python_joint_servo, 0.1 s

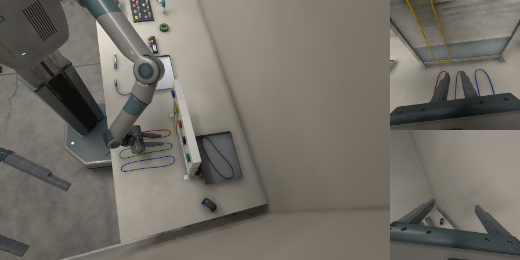R joints 154 -13 143 131 -55 -63 62, 648 -323 1461, 90 19 -39, 10 -96 -25, 128. L joints 68 -4 -129 80 -132 98 158, 576 83 871, 46 62 -64, 80 -60 0, 33. Torso joints 915. Base. Camera 849 -178 1949, -14 36 -92, 80 59 11
right.servo_j([2.690, -0.218, 2.495, 2.278, -0.966, -1.094, 1.074])
right.gripper.move(0.128)
left.servo_j([1.193, -0.068, -2.244, 1.390, -2.296, 1.708, 2.751])
left.gripper.move(0.033)
torso.move(0.915)
base.move(0.000, 0.000, 0.000)

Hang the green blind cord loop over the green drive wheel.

right.servo_j([2.692, -0.219, 2.495, 2.277, -0.968, -1.093, 1.077])
left.servo_j([1.143, -0.064, -2.257, 1.316, -2.344, 1.659, 2.723])
left.gripper.move(0.030)
torso.move(0.914)
base.move(0.000, 0.000, -0.001)
